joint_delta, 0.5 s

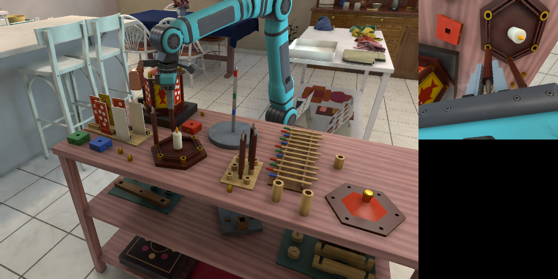R joints 26 12 90 0 78 40, 704 -313 923, 0 0 -100, 91 41 0, 16. Camera 1522 172 1336, -79 -33 -51, -38 93 0

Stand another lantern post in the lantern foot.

R501502517500481499484
